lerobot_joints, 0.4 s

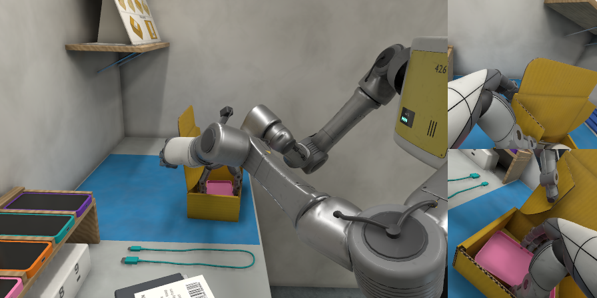R joints 30 15 -40 113 5 -97 48, 600 -63 890, 0 0 -100, 100 7 0, 70, tips 11 7 134, 24 93 135, 6 93 135, -11 93 131. L joints 49 40 -55 105 42 -36 89, 687 -27 1010, -6 -81 -58, -100 9 -3, 54, tips 12 -7 134, 25 -77 135, 7 -78 135, -11 -79 132. Torso joints 747. Base. Camera 591 745 1316, 0 -94 -34, -100 -1 3
{"right_j1.pos": 29.8, "right_j2.pos": 15.2, "right_j3.pos": -40.3, "right_j4.pos": 112.9, "right_j5.pos": 4.8, "right_j6.pos": -97.0, "right_j7.pos": 47.6, "right_grip.pos": 68, "right_thumb_x.pos": 11.4, "right_thumb_y.pos": 6.7, "right_thumb_z.pos": 133.6, "right_index_x.pos": 23.9, "right_index_y.pos": 93.1, "right_index_z.pos": 135.2, "right_middle_x.pos": 5.9, "right_middle_y.pos": 93.3, "right_middle_z.pos": 134.9, "right_ring_x.pos": -11.4, "right_ring_y.pos": 93.3, "right_ring_z.pos": 131.3, "left_j1.pos": 49.2, "left_j2.pos": 39.6, "left_j3.pos": -54.8, "left_j4.pos": 105.0, "left_j5.pos": 41.5, "left_j6.pos": -35.6, "left_j7.pos": 89.3, "left_grip.pos": 52, "left_thumb_x.pos": 11.6, "left_thumb_y.pos": -7.4, "left_thumb_z.pos": 133.5, "left_index_x.pos": 24.7, "left_index_y.pos": -76.8, "left_index_z.pos": 135.1, "left_middle_x.pos": 6.6, "left_middle_y.pos": -78.1, "left_middle_z.pos": 135.3, "left_ring_x.pos": -11.4, "left_ring_y.pos": -78.5, "left_ring_z.pos": 131.6, "t1.pos": 746.6, "forward.pos": 0.0, "left.pos": 0.0, "turn_left.pos": 0.0}

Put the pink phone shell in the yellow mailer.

{"right_j1.pos": 29.3, "right_j2.pos": 15.2, "right_j3.pos": -40.7, "right_j4.pos": 112.4, "right_j5.pos": 4.9, "right_j6.pos": -95.9, "right_j7.pos": 47.5, "right_grip.pos": 53, "right_thumb_x.pos": 13.4, "right_thumb_y.pos": 39.4, "right_thumb_z.pos": 129.6, "right_index_x.pos": 23.8, "right_index_y.pos": 76.3, "right_index_z.pos": 133.7, "right_middle_x.pos": 6.4, "right_middle_y.pos": 83.9, "right_middle_z.pos": 134.0, "right_ring_x.pos": -11.1, "right_ring_y.pos": 89.3, "right_ring_z.pos": 131.3, "left_j1.pos": 47.1, "left_j2.pos": 39.3, "left_j3.pos": -53.6, "left_j4.pos": 106.1, "left_j5.pos": 37.5, "left_j6.pos": -34.3, "left_j7.pos": 88.9, "left_grip.pos": 40, "left_thumb_x.pos": 12.1, "left_thumb_y.pos": -15.8, "left_thumb_z.pos": 134.1, "left_index_x.pos": 24.8, "left_index_y.pos": -71.5, "left_index_z.pos": 134.7, "left_middle_x.pos": 6.6, "left_middle_y.pos": -73.6, "left_middle_z.pos": 134.9, "left_ring_x.pos": -11.4, "left_ring_y.pos": -69.1, "left_ring_z.pos": 131.6, "t1.pos": 746.1, "forward.pos": 0.0, "left.pos": 0.0, "turn_left.pos": 0.0}
